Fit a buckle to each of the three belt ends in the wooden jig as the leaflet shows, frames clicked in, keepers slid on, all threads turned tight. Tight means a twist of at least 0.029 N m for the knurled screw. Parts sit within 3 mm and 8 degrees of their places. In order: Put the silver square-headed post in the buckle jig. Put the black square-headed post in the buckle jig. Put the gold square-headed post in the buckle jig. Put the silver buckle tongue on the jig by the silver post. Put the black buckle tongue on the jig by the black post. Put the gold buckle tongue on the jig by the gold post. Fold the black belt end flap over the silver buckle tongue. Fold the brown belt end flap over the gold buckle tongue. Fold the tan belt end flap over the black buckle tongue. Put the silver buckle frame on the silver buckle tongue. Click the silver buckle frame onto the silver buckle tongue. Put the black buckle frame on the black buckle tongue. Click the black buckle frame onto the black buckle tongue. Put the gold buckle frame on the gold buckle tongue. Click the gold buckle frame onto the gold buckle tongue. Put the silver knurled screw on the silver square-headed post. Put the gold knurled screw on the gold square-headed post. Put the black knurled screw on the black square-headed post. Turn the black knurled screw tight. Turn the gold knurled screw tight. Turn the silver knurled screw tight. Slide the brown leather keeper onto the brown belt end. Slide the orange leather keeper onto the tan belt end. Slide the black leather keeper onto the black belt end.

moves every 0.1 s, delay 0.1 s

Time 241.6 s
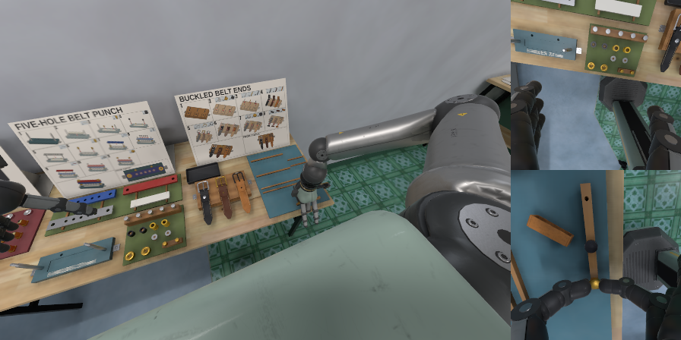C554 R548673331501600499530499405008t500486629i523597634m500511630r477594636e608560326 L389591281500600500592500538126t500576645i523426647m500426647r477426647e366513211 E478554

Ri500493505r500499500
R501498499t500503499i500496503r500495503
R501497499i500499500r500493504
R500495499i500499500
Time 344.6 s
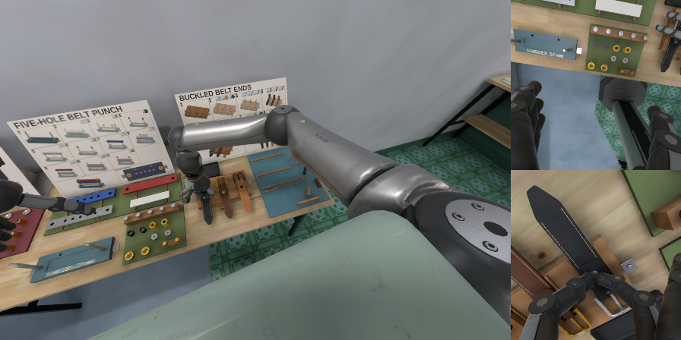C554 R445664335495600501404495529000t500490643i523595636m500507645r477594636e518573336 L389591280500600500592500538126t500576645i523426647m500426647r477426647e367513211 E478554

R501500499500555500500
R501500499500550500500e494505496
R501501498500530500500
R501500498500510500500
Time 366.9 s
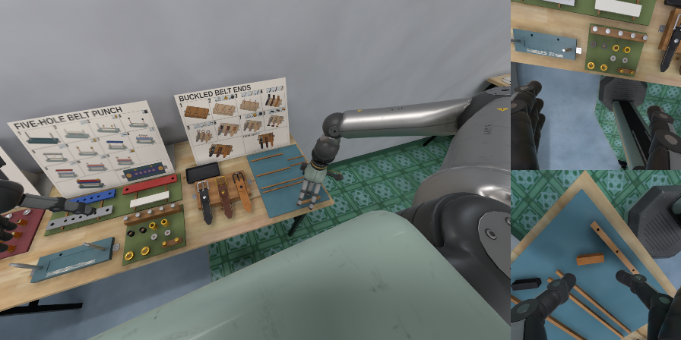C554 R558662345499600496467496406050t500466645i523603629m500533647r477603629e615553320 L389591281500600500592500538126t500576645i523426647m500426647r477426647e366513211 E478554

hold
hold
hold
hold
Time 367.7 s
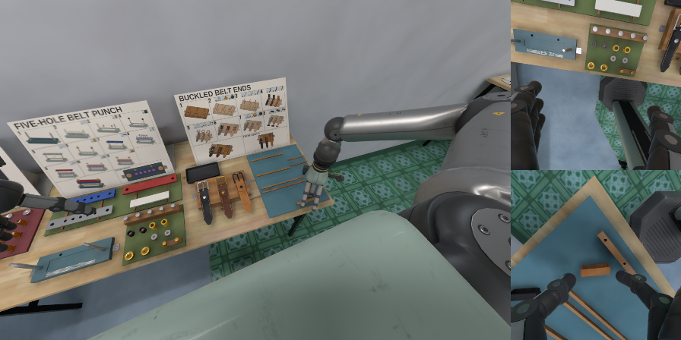C554 R560666345500600496470496405050t500466645i523603629m500533647r477603629e615555320 L389591281500600500592500538126t500576645i523426647m500426647r477426647e366513211 E478554

hold
hold
R500506499501500501500
R501512499
R501512499
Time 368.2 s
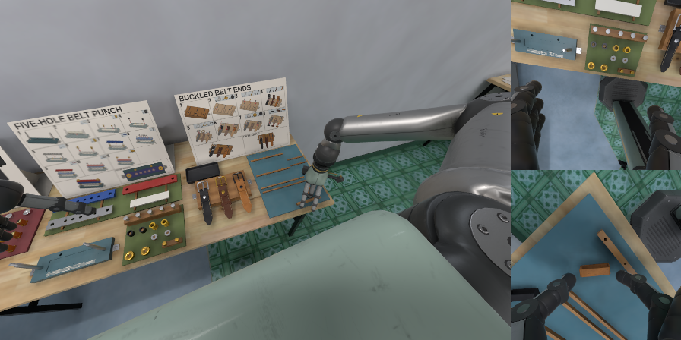C554 R560667345499600497470497405050t500466645i523603629m500533647r477603629e615555320 L389591281500600500592500538126t500576645i523426647m500426647r477426647e367513211 E478554

R501509499
R500505499
hold
hold
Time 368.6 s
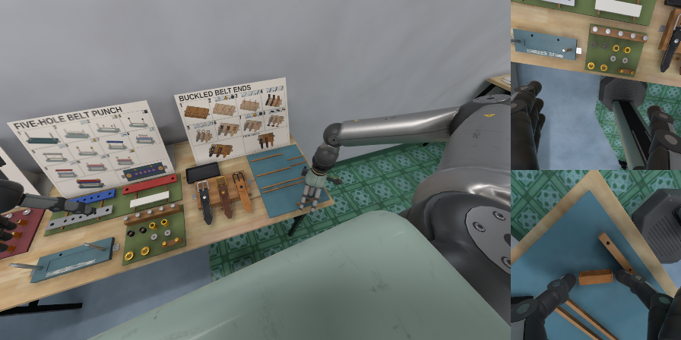C554 R560671345499600497470497405049t500466645i523603629m500532647r477603629e615557320 L389591281500600500592500538126t500576645i523426647m500426647r477426647e367513211 E478554

Rt500502500m500498500
Rt500505500m500495500
Rm500495500
Rt500505500m500495500
Rt500505500m500495500
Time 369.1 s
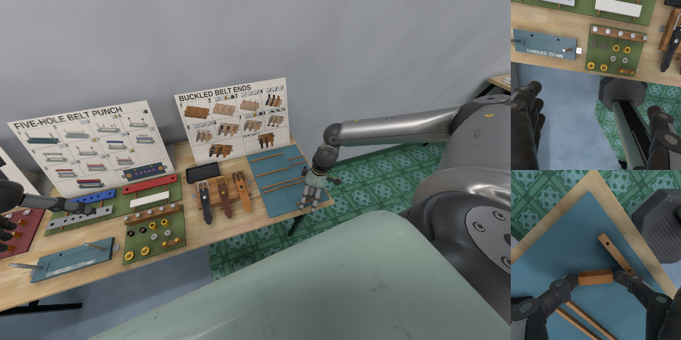C554 R560671345499600497470497405041t500469645i523603629m500528647r477603629e615557320 L389591281500600500592500538126t500576645i523426647m500426647r477426647e366513211 E478554

Rt500502499i500499501m500497499
Rt500502499i500496504m500495498r500498502
R500496499i500494505r500496503
R499491499m500496499r500496504
R492486496500503500500
R483484492500507500500i500497502r500496503
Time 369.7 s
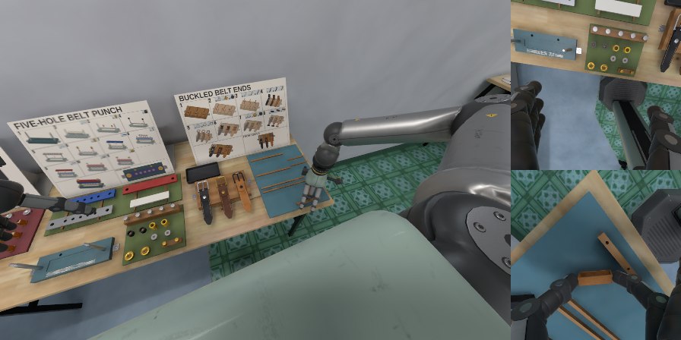C554 R560669345499600497470497405040t500469645i523598633m500527646r477599632e615556320 L389591281500600500592500538126t500576645i523426647m500426647r477426647e366513211 E478554

R470487486500512500500i500497502
R460493480501517500500
R455497478500519500500i500498502r500497502e471502525
R454499478500520500500e464501528
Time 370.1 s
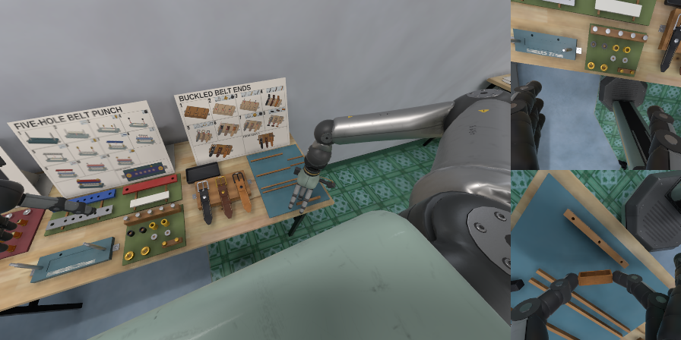C554 R547664340498600498454497411040t500470645i523594636m500528646r477595635e610556325 L389591281500600500592500538126t500576645i523426647m500426647r477426647e366513211 E478554

R453499477500520500500
R454499477500520500500i500500499
R454499477500520501500i500502498
R454499477500520501500i500502499
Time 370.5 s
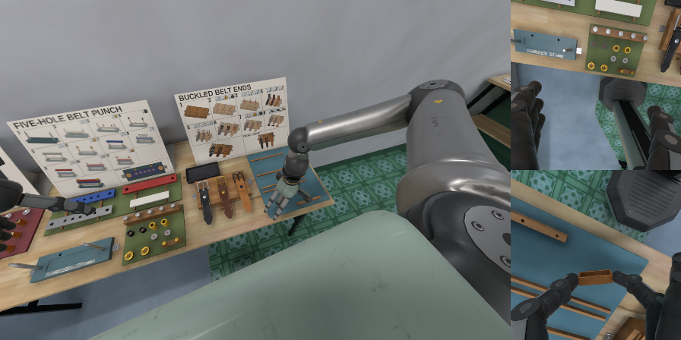C554 R527664330498600498430497429040t500470645i523593637m500528646r477593636e593557336 L389590281500600500592500538126t500576645i523426647m500426647r477426647e367513211 E478554

R454500477500520501500i500499500e450507518
R456500479500519501500
R459500481500518501500
R465500483500515501500
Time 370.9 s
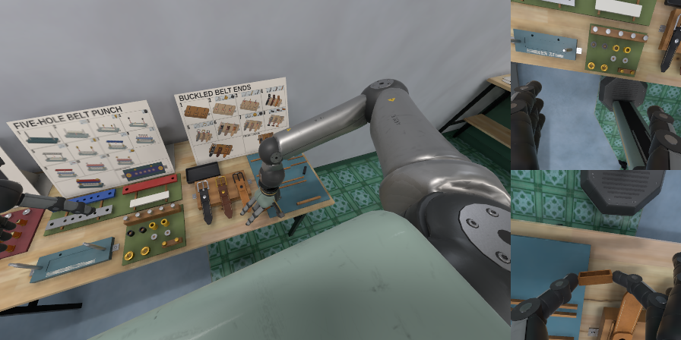C554 R507664321496600499412496452040t500470645i523593637m500528646r477593636e572561343 L389590280500600500592500538126t500576645i523426647m500426647r477426647e367513211 E478554

R474502486500512501500
R483504490500508500500
R492502495500504500500
R498500498
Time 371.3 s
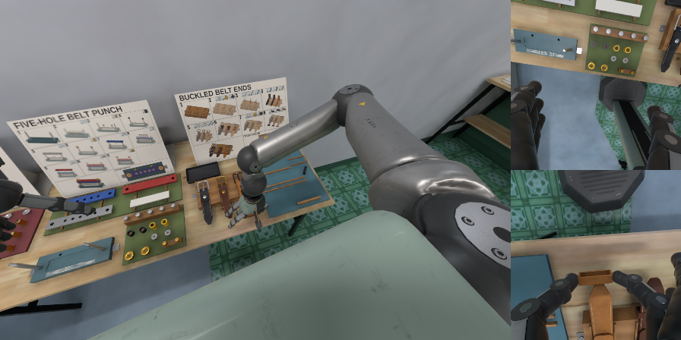C554 R495665315496600499405496469040t500470645i523592637m500528646r477593636e558565345 L389591280500600500592500538126t500576645i523426647m500426647r477426647e367513211 E478554

hold
hold
hold
hold
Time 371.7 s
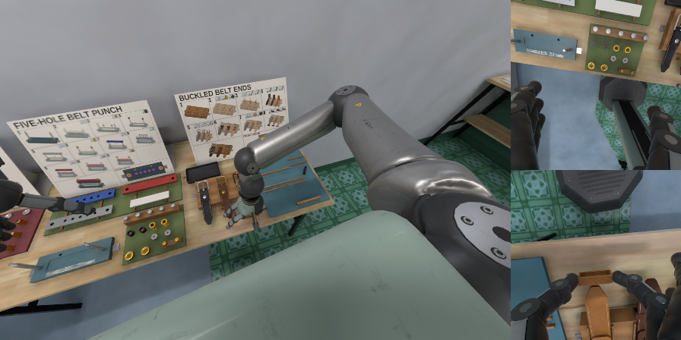C554 R494665314496600499405496470040t500470645i523592637m500528646r477593636e557565345 L389590280500600500592500538126t500576645i523426647m500426647r477426647e367513211 E478554

R502500500
hold
hold
hold
R500502504499499500500
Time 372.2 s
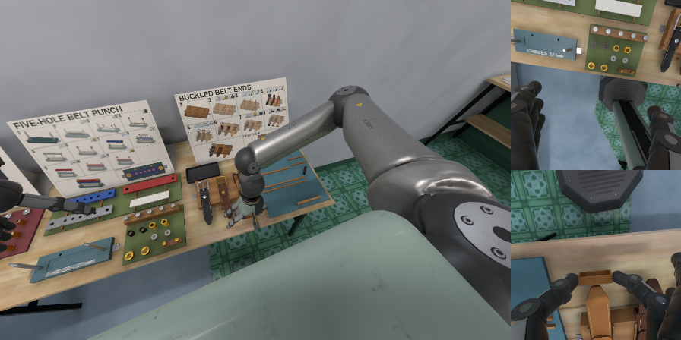C554 R495665314496600499405496470040t500470645i523592637m500528646r477593636e558566345 L389590280500600500592500538126t500576645i523426647m500426647r477426647e367513211 E478554

R499504510499498499500
R498503514
R496501517
R495500518
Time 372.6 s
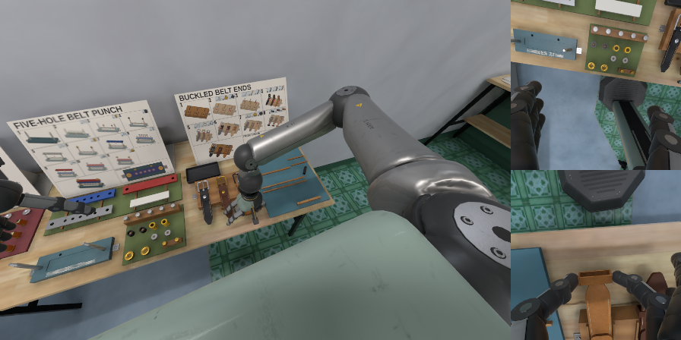C554 R494667319497600498405496469040t500470645i523592637m500528646r477593636e558566345 L389590280500600500592500538126t500576645i523426647m500426647r477426647e367513211 E478554

R495500518
R495499517e497494501
R495499517
R494500518
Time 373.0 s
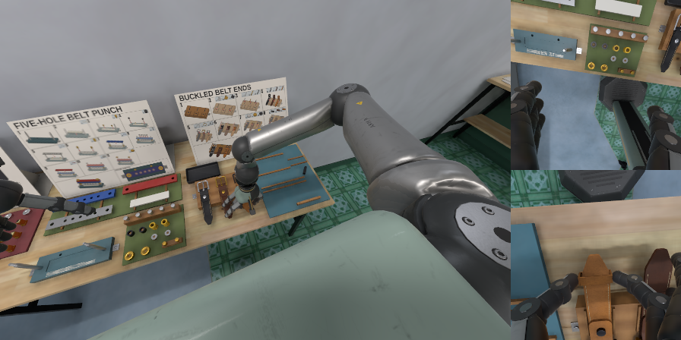C554 R491667327497600498405496469040t500470645i523592637m500528646r477593636e557564345 L389591280500600500592500538126t500576645i523426647m500426647r477426647e367513211 E478554

R495500516
R496500513
R498501510
R499501505
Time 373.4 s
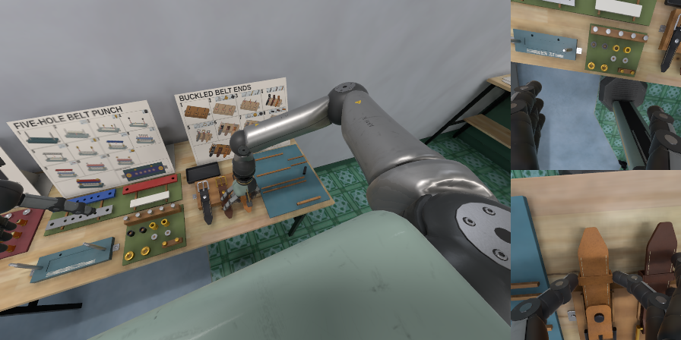C554 R488667334497600498405496469040t500470645i523592637m500528646r477593636e556564345 L389591280500600500592500538126t500576645i523426647m500426647r477426647e367513210 E478554

hold
R501499500
hold
Rm500497500
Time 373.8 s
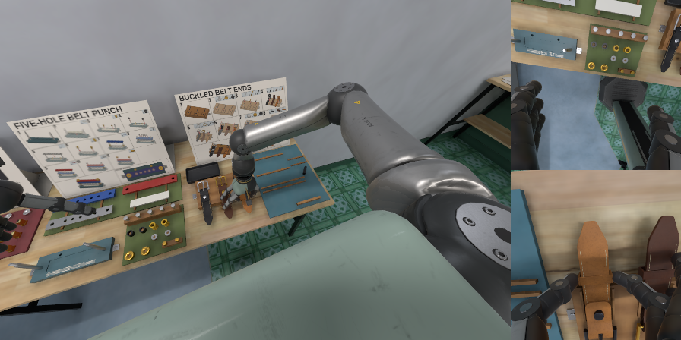C554 R488668335497600498405496469040t500470645i523592637m500528646r477593636e556564345 L389591280500600500592500538126t500576645i523426647m500426647r477426647e367513211 E478554

Rt500501500m500499500
Rt500499500m500501500
hold
Rt500498500m500501500
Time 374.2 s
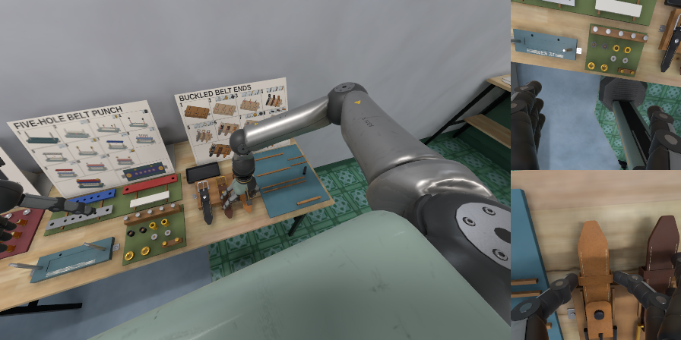C554 R488668335497600498405496469042t500469645i523592637m500529647r477593636e556564345 L389591280500600500592500538126t500576645i523426647m500426647r477426647e367513210 E478554

Rm500501500
Rt500497500m500503500
Ri500502499r500502499
Ri500506496m500503500r500505496
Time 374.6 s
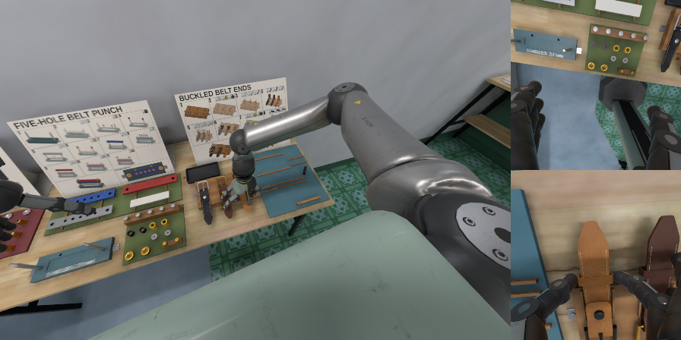C554 R488668335497600498405496469045t500467645i523592637m500530647r477593636e556564345 L389591280500600500592500538126t500576645i523426647m500426647r477426647e367513211 E478554

Ri500508495r500507495
Ri500507495r500506495
Ri500505496m500501500r500505496
hold
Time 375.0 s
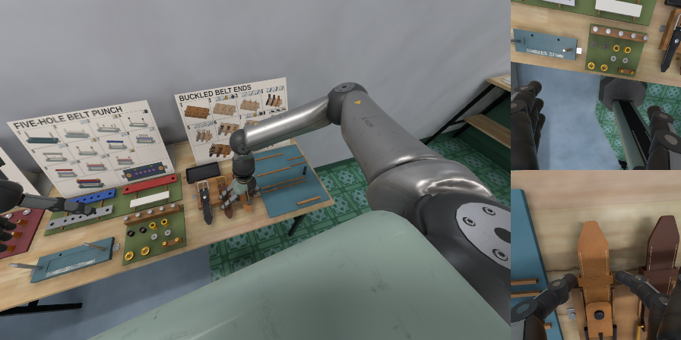C554 R488668335497600498405496469049t500466645i523601631m500532646r477600631e556564345 L389591280500600500592500538126t500576645i523426647m500426647r477426647e367513211 E478554

Ri500502498
Ri500503497
R501498499
R501494499
R503488500500499500500
R510486504499497500500
